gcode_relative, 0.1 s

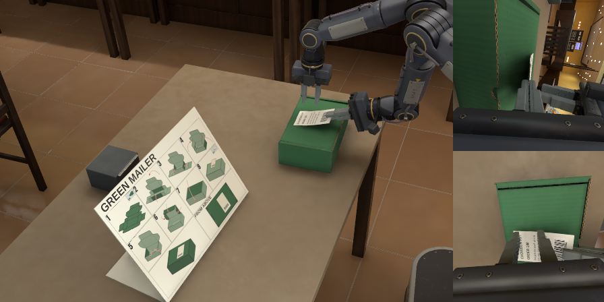R 632 -134 134, 2 0 -100, -100 2 -2, 28. L 560 -87 115, 94 -4 -34, 34 -1 94, 0. Base. Camera 366 1234 1093, 29 -71 -64, -94 -32 -8

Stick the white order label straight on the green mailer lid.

T1 G91 G1 X0.4 Y14.4 Z-6.1 A0.2 B0.1 C-0.9 S28.2
T2 G91 G1 X-0.6 Y-0.1 Z-3.7
